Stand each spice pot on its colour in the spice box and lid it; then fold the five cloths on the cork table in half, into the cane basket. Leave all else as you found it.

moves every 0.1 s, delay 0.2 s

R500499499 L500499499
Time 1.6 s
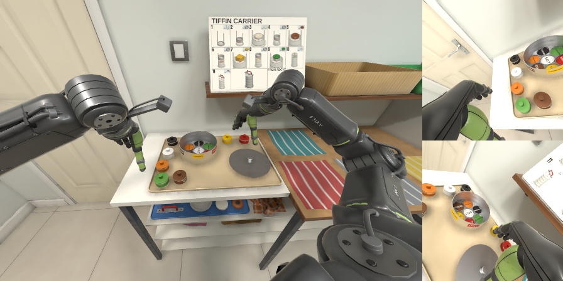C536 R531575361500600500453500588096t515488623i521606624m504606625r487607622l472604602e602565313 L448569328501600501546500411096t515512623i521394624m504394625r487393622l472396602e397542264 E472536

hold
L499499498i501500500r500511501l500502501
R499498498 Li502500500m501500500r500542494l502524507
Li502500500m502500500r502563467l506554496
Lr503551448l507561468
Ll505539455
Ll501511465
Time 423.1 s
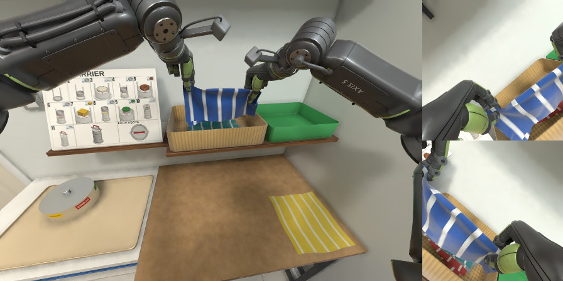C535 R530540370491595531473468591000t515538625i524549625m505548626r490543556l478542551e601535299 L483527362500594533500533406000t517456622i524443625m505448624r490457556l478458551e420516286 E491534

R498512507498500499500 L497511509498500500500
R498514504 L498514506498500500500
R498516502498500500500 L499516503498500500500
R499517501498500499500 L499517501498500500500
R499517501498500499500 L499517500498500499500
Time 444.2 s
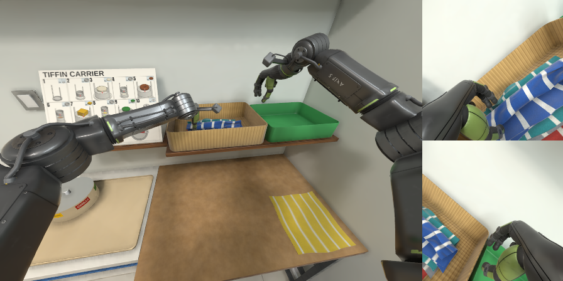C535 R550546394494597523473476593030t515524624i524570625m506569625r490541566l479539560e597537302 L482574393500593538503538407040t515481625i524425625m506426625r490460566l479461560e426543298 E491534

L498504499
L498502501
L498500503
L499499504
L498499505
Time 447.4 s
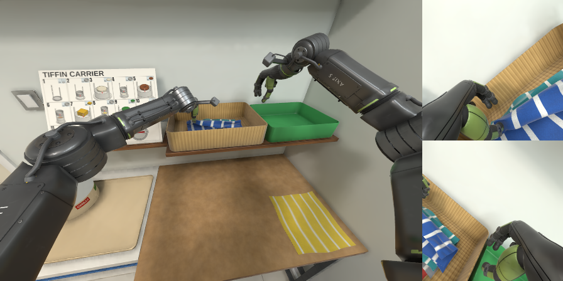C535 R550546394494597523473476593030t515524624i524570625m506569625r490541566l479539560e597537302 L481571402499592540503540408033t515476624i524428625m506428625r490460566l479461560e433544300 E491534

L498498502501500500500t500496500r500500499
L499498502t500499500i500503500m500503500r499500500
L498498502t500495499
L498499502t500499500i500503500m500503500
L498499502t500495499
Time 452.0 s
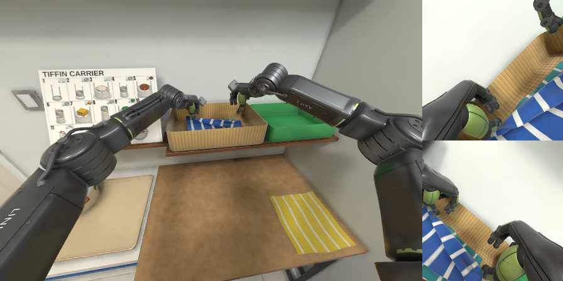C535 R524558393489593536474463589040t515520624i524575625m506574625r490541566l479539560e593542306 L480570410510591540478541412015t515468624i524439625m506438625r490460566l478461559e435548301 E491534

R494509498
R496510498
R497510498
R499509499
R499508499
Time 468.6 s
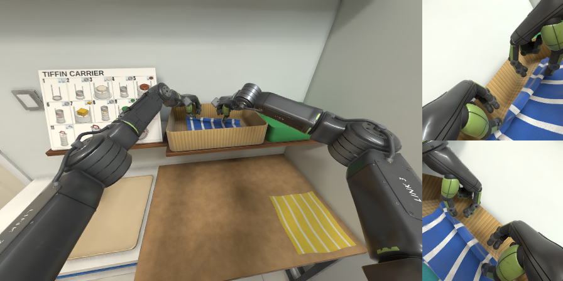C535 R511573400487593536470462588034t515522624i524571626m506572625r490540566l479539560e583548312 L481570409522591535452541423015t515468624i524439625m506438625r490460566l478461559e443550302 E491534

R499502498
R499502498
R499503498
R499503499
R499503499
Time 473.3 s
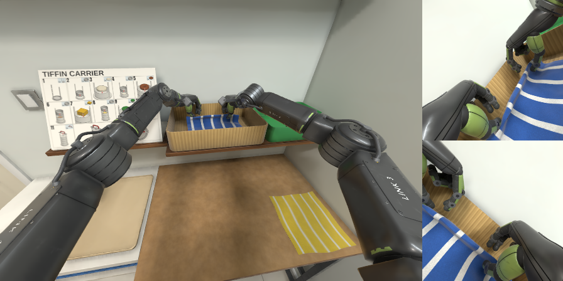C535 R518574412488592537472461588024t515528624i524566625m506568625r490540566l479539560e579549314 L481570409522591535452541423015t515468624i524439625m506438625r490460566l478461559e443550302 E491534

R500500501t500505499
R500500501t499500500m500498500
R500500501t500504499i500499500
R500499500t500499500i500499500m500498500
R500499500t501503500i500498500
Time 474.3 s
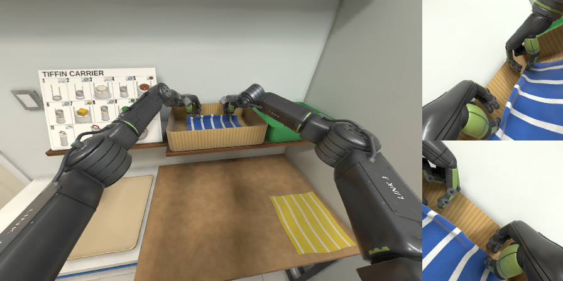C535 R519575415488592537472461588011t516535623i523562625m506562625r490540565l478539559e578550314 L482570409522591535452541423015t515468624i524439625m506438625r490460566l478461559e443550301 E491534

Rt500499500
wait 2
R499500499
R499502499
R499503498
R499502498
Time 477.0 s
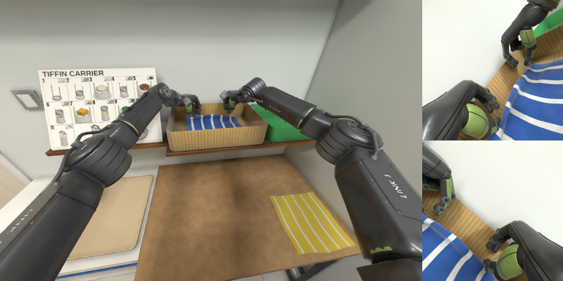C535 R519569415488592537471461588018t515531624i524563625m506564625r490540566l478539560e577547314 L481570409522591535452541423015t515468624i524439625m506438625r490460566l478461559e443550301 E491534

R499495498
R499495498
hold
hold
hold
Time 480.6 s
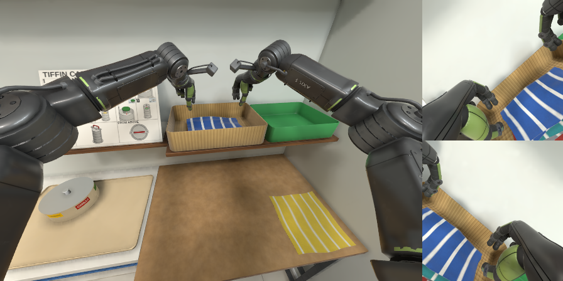C535 R528550395493597523473476593032t515523624i524570625m506570626r490540566l478539560e587536308 L480550388500597525500525403032t515477624i524430625m506430625r490460566l478461559e430527294 E491534

R504498475t500505499i500498500m500497499r500500499l501500499 L497499472e481491491
R504498473501500500500t500502500i500497500m500498500r499500500 L497499471t500504500i500496500m500496500
R504499473t500504500i500498500m500499500r500500499 L497500470501500500500
R504500473t500501501i500498500m500499501r500500501 L498500469t500504500i500496500m500496500
R504500472500500500500t500503500i500498500m500499500r501500500e517499487 L498500468
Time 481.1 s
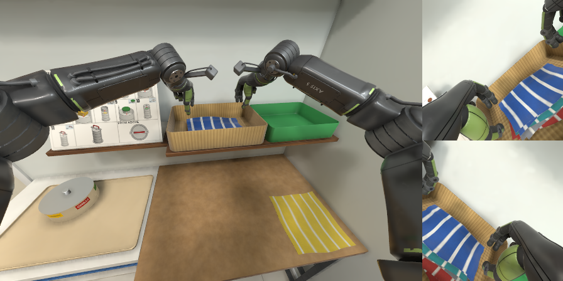C535 R530550384493597524473475593026t515526624i524568625m506567625r490540566l479539559e596537303 L479550376500597526500526403040t515480624i524426625m507426625r490460566l478461559e419523289 E491534

R505500469t500501500i500497500m500497500 L497500466t500504500i500496500m500496500
R505499466t500504499 L497500463500500500500
R506499465500499500500t500502500i500497500m500497500r499500500 L497499461t500505500i500496500m500496500e484492487
R506499465501499500500t500504500i500499500m500499500 L497499460500500500500e485492486
R506500465t500501500i500498500m500498500 L497500460501500500500t500505500i500496500m500496500e486494487
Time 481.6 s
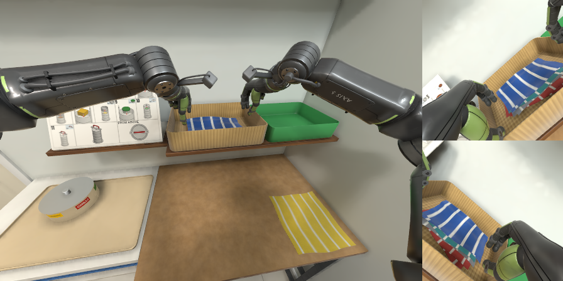C535 R534551366493597525473474593019t515530624i524564625m506564625r491540566l479539559e607537295 L478551356500596527500527404051t515486624i524420625m507420625r490460566l478461559e409520283 E491534

R506501466500500500500t500503499 L495503462i500497500e486497488
R505502468t500500501i500498500m500498500 L492504466t500505500i500495500m500495500e486498488
R505506471t500503499 L488509472
R505511476499501500500t501509498i499496499m500496499r500500497l500501498 L485513477498500499500t500504500i500496500m500495500
R506516481497502499500t500502500i500499500m500499500r501500500l500501500 L482516481i500497500
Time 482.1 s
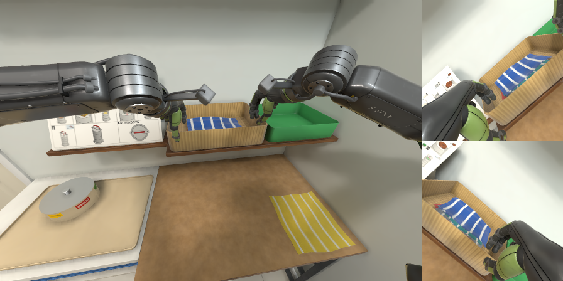C535 R537552351493596527473472592015t515532624i524562625m506562625r490540566l479539559e615539287 L476553338500596529500529404062t515492624i524415625m507415625r490460566l478461559e400518276 E491534

R506519485497501499500t500505499i500497499m500497499r500500499l500500499 L480517484498500500500t501504500i500496500m500496500
R505520487497501499500t499494502i501502501m500501501r500500502l500500501 L481517486
R505520488497501499500 L483516486t500504500i500497500m500497500
R505518488497501499500i500502501m500502501l500500501 L484515486499500500500
R505516489t500498500 L485513487
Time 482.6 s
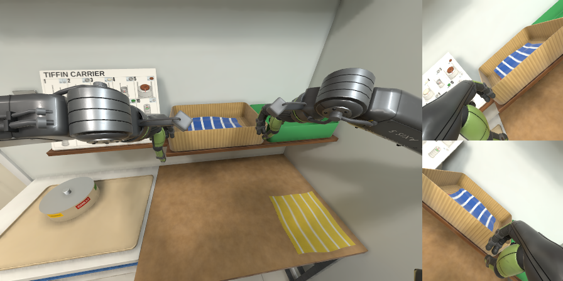C535 R541562342494597523475477594009t515536624i524560625m506560625r490540565l479539559e620544282 L466562329501596526500526404072t515497624i524410625m507409625r490460566l478461559e390524270 E491534

R502509493499501500500 L491508492499500500500
R500502497
hold
R500499500
L499499499
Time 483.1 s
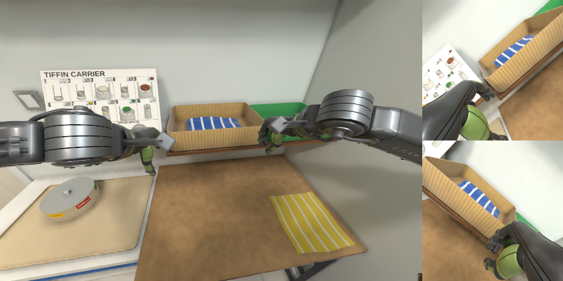C534 R543568338495598520476479595014t515532624i524562626m506561625r490540566l478539559e621546280 L461567326501597525500525403076t515499624i524408625m507408625r490460566l478461559e387527268 E491534

hold
R499500498 L499500498
R499505498e500504500 L499505498e501502499
R499512499e500511500 L500512499e501509499
R500518499e500518500 L500518499e501518500
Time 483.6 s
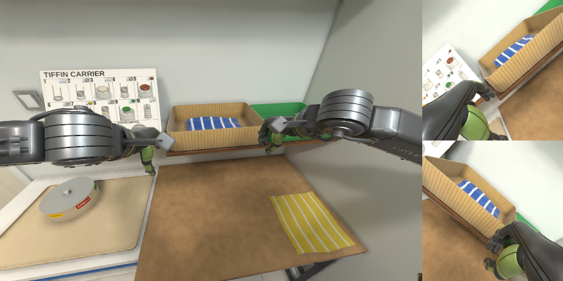C534 R543568338495598520476479595014t515532624i524562626m506561625r490540566l478539559e621546280 L461567326501597525500525403076t515499624i524408625m507408625r490460566l478461559e386528267 E491534

R500523499e500522500 L499524498e500523502
R499520499e500519500 L499520498e500520501
R499517499e500517500 L499517499e501518500
R499517499e500519500 L499517499e501519500
R500518498e500520500 L500519499e501520501
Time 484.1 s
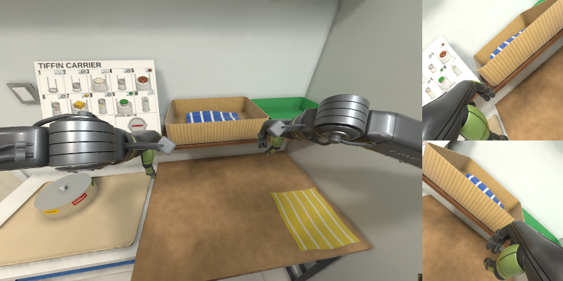C534 R543570339495598520476479595014t515532624i524562626m506561625r490540566l478539559e621547279 L461569326501597525500525403076t515499624i524408625m507408625r490460566l478461559e386528267 E491534

R500518498e500520500 L500518499e501519501
R500517499e500519500 L499517499e501518500
R499517499e499518501 L499517499e500518500
R499517499e500517500 L499517499e501518500
R499517499e500518500 L500517499e501519500
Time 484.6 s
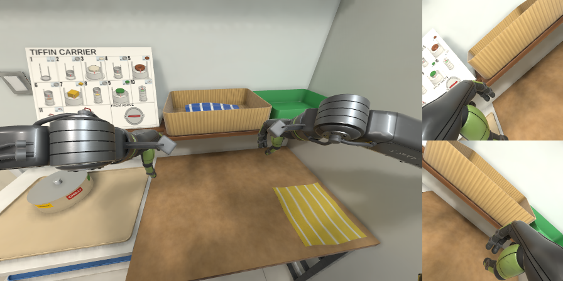C534 R543570339495598520476479595014t515532624i524562626m506561625r490540566l478539559e621547280 L461569326501597525500525403076t515499624i524408625m507408625r490460566l478461559e386528268 E491534

R500518499e500521500 L500518499e501520500
R500518499e500521501 L499518499e500520500
R500514499e499517501 L499515499e500517500
R499507499e499512501 L499508499e501512499
Le501506499
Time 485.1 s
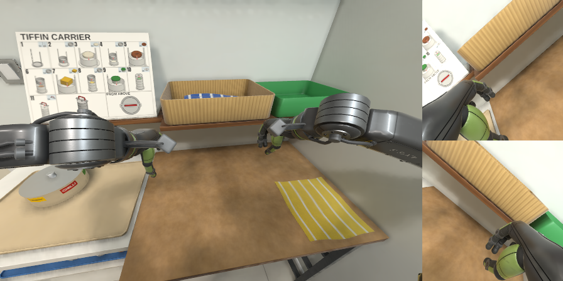C534 R543570339495598520476479595014t515532624i524562626m506561625r490540566l478539559e621547280 L461569326501597525500525403076t515499624i524408625m507408625r490460566l478461559e386528268 E491534

hold
hold
hold
hold
R504508499499500500500 L498504498499500500500
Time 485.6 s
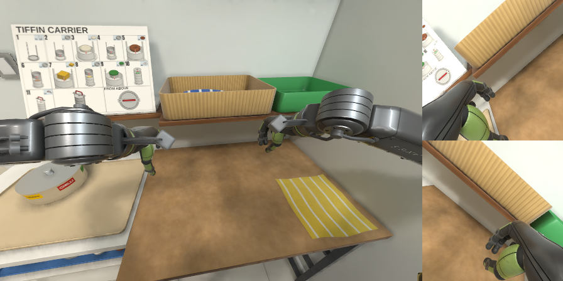C534 R543568339495598520476479595014t515532624i524562626m506561625r490540566l478539559e621546280 L461567326501597525500525403076t515499624i524408625m507408625r490460566l478461559e386527267 E491534

R509516498499501499500 L496508498
R511519498499501499500 L495510498499500500500
R512519499498501500500 L495510498499500500500
R513521499498501500500 L495510498499500500500
R513523499498502499500 L495511498499500500500
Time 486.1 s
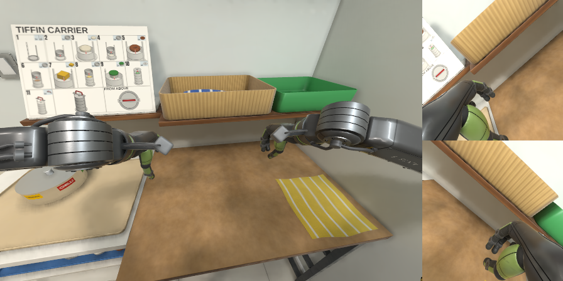C534 R547576339496598518477482596014t515532624i524562626m506561625r490540566l478539559e624549276 L459571326501597523500523403076t515499624i524408625m507408625r490460566l478461559e385529267 E491534

R513523499 L494512498498500500500
R514524499498501499500 L493513498498500500500
R515526498498502499500 L493514498498500501500
R516527498498502500500 L493514498
R517529499498502500500 L493514498498500500500
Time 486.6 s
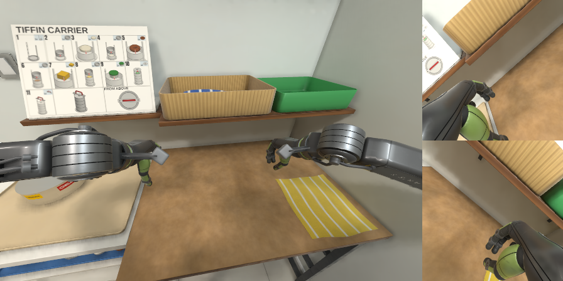C534 R555589338498599514480486597014t515532624i524562626m506561625r490540566l478539559e628554269 L456578325500598520500520402076t515499624i524408625m507408625r490460566l478461559e383533266 E491534

R518529499498502499500 L493514497
R519528497497502499500 L493515498498500500500e495505496
R520526496497501499500 L493515498498500500500
R522524496497501499500 L492514498498500500500
R523522495497501499500 L493514498
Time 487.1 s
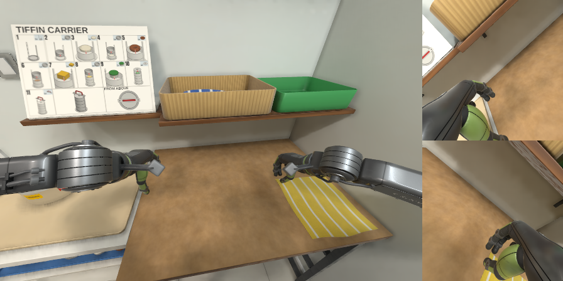C534 R565605337499600509483491598014t515532624i524562626m506561625r490540566l478539559e630558260 L453587324500599516500516401076t515499624i524408625m507408625r490460566l478461559e380537265 E491534

R522520494497501500500 L493514498499500500500
R521519495497502500500 L493514498498500500500
R520519495497501499500 L494512498498500500500
R519518496497501499500 L494511498
R516517496497501499500 L494510499499500500500
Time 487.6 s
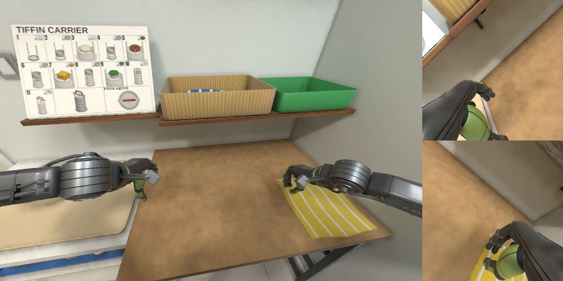C534 R578617335500600503485497599014t515532624i524562626m506561625r490540566l478539559e632558252 L449595324500599513500513401076t515499624i524408625m507408625r490460566l478461559e378542263 E491534

R513518496 L495510499498500500500
R508518497 L495510498
R505518498 L495509499499500500500
R502511498 L497505499
hold
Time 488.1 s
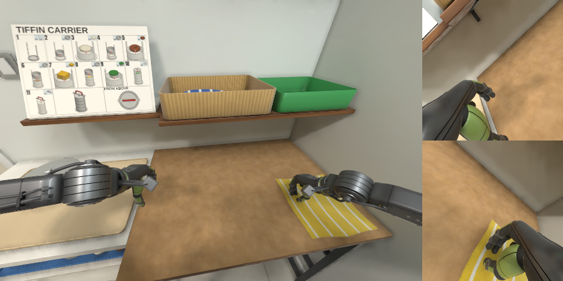C534 R584628333500600500486500599014t515532624i524562626m506561625r490540566l478539559e632558250 L447601323500599510500510401076t515499624i524408625m507408625r490460566l478461559e376545262 E491534

hold
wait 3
R499499501 L499500501
L499500502
hold
R500498500
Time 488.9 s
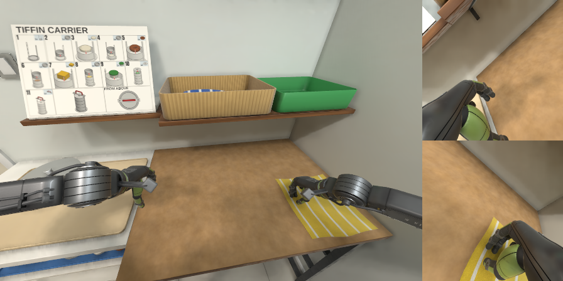C534 R584629333500600500486500599014t515532624i524562626m506561625r490540566l478539559e632558250 L446601323500599510500510401076t515499624i524408625m507408625r490460566l478461559e376545262 E491534

hold
hold
R500500499
R500501499
R499501500
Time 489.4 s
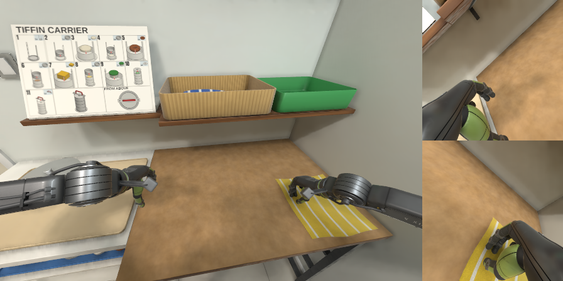C534 R584629333500600500486500599014t515532624i524562626m506561625r490540566l478539559e632558250 L446601324500599510500510401076t515499624i524408625m507408625r490460566l478461559e376545262 E491534

R499501500
R499501499
R500501499
R500501499
R499501500
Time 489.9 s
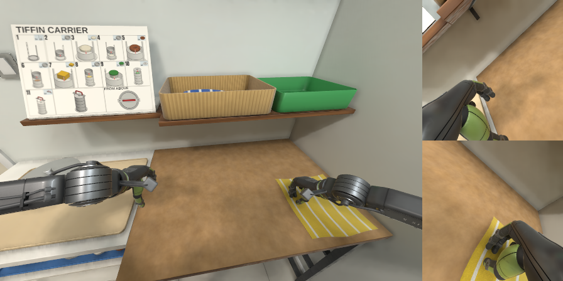C534 R584630333500600500486500599014t515532624i524562626m506561625r490540566l478539559e632558251 L446601324500599510500510401076t515499624i524408625m507408625r490460566l478461559e376545262 E491534

R499501500
R499502499
R494502499
R489501499499500500500
R485501499
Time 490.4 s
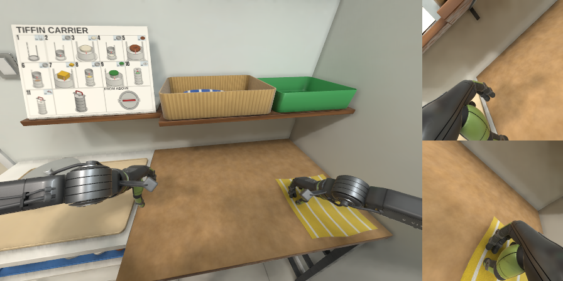C534 R584630334500600501486499599014t514532624i523560625m506561625r490540566l478539559e632559252 L446601324500599510500510401076t515499624i524408625m507408625r490460566l478461559e376545262 E491534

R483501500
R483501500i501502500
R483501499
R483501499i501503500
R482501500t502500501
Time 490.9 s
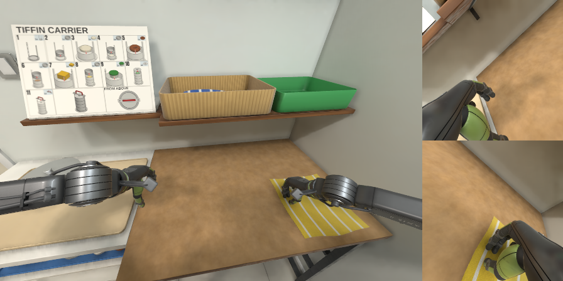C534 R576630334500600500486500599013t514532624i524561625m506561625r490540566l478539559e631559257 L446601324500599510500510401076t515499624i524408625m507408625r490460566l478461559e376545262 E491534

R481501500
R481501499i500501501
R481501499t504500500i500499500
R480501500
R480501500t505499500i500499500
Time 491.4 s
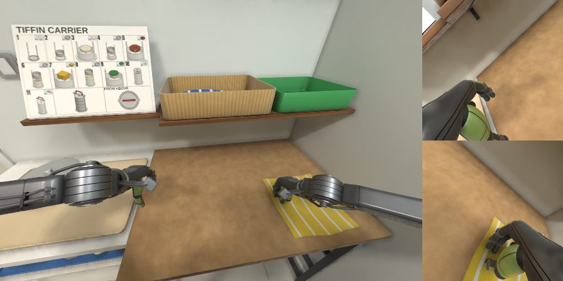C534 R567630334500600500486500599014t513533625i524562625m506561625r490540566l478539559e629561264 L446601324500599510500510401076t515499624i524408625m507408625r490460566l478461559e376545262 E491534

R479500499
R478501499
R478501500
R478501499
R477501499
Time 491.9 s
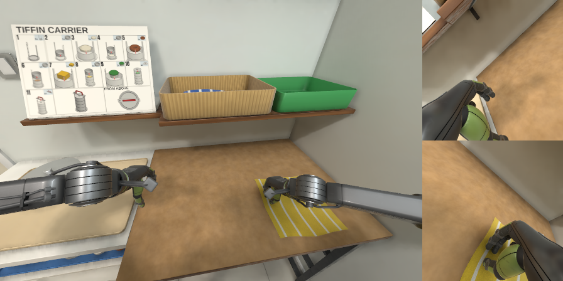C534 R557630334500600500486500599014t515532624i524561625m506561625r490540566l478539559e626563273 L446601324500599510500510401076t515499624i524408625m507408625r490460566l478461559e376545262 E491534

R477501499
R476501500
R476501500
R476501500
R476501499t502500500i499501501
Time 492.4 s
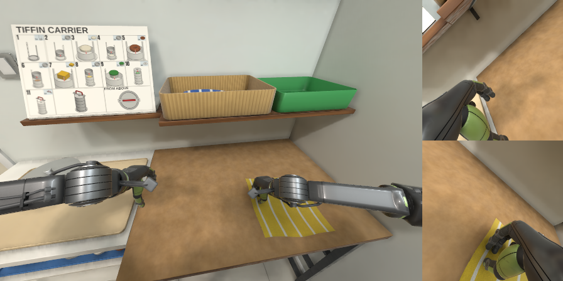C534 R545630334500600500486500599014t515532624i524561625m506561625r490540566l478539559e620565284 L446601324500599510500510401076t515499624i524408625m507408625r490460566l478461559e377545262 E491534

R476501499
R475501499
R475501499i501502500
R476501499i501503500
R476501499t501500500
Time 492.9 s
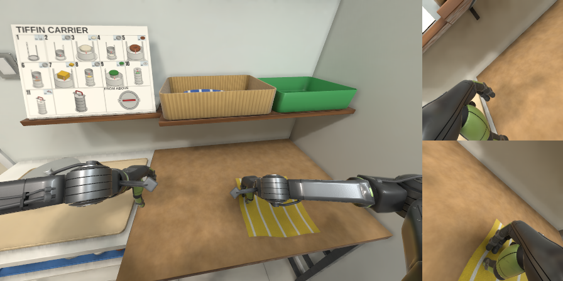C534 R532630334500600500486500599014t516532624i523560625m506561625r490540566l478539559e611568295 L447601324500599510500510401076t515499624i524408625m507408625r490460566l478461559e377545262 E491534

R476501499
R477501499
R478501499t501500500i501501500
R477501499
R478501499i501501501
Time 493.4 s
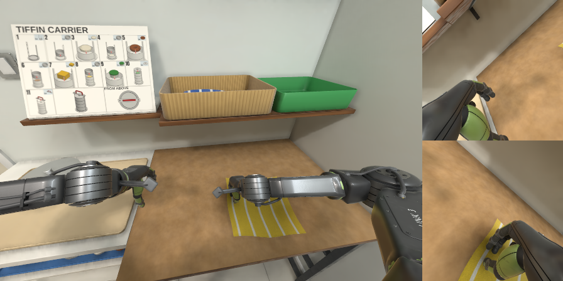C534 R519630335500600500486500599014t515532624i523562625m506561625r490540566l478539559e600571303 L447601324500599510500510401076t515499624i524408625m507408625r490460566l478461559e377545262 E491534

R478501499
R479501499
R479501499t501500501
R480501499
R481501498500500500500i501503501
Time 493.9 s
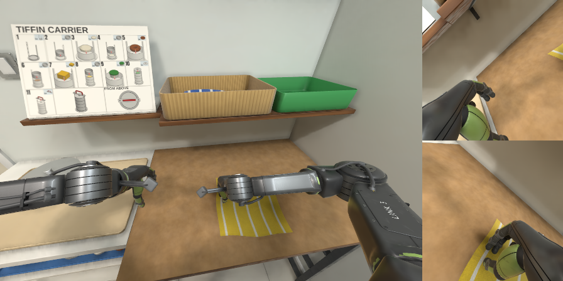C534 R509630335500600500486500599014t515532624i524560625m506561625r490540566l478539559e590573309 L447601324500599510500510401076t515499624i524408625m507408625r490460566l478461559e377545262 E491534

R482501499
R482501499t502500500
R483501499i501502500
R483501499
R483501499t502500500
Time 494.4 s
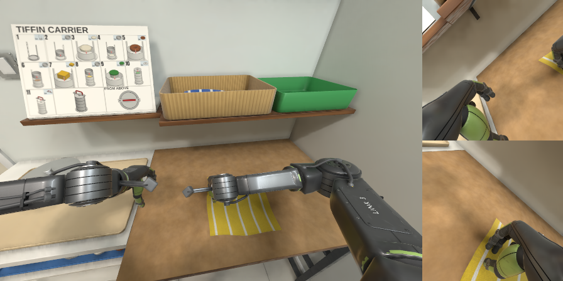C534 R500630335500600500486500599014t514532625i524561626m506561625r490540566l478539559e580574313 L447601324500599510500510401076t515499624i524408625m507408625r490460566l478461559e377545262 E491534

R484500498i500502500
R485500499t503500499
R485501499
R485500499i499500500
R487500499t501499500
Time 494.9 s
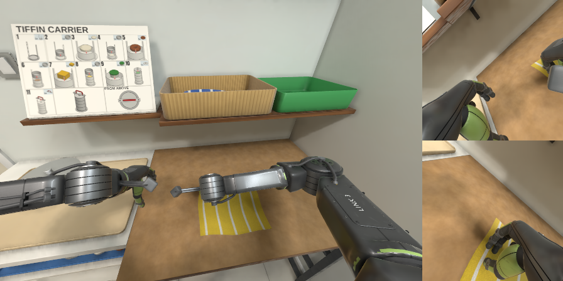C534 R491630335500600500486500599014t516533624i524562625m506561625r490540566l478539559e572575316 L447601323500599510500510401076t515499624i524408625m507408625r490460566l478461559e377545262 E491534

R492500499t499501500m500499500
R497500499t499506499i500498500m500497499r500500498l501500499
Rt499510497i500496499m500495498r500500497l501500497
Ri500496499
Rt499495502i501501501m500503501r500500501l500500501
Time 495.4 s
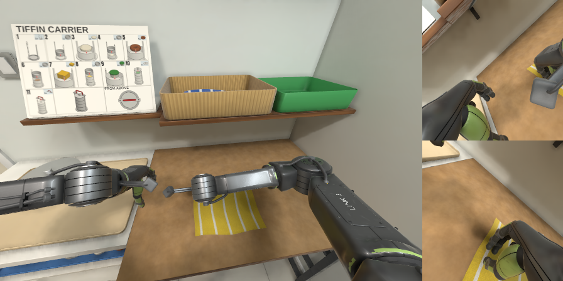C534 R488630335500600500486500599004t516539622i523560625m506557624r490540564l479539557e568575316 L447601323500599510500510401076t515499624i524408625m507408625r490460566l478461559e377545262 E491534

hold
R501497499t499489502i501506501m500507501
R501491499i501507501l500500501
R502486499t500493500i500509500m500505500
R504485499i500504500
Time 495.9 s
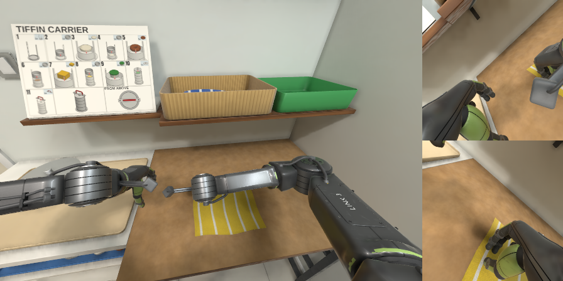C534 R488629334500600500486500599018t515531624i524564626m506563625r490540566l479539559e568575316 L447601323500599510500510401076t515499624i524408625m507408625r490460566l478461559e377545262 E491534

R508487499t500495500i500503499m500505500
R512490499500499500500i500501500
R517494499500498500500t500495500i500504500m500505500 L504499499
R520496499 L510500499e506495509
R522496498500499500500t501494500i500505500m500505500 L515502500499500500500
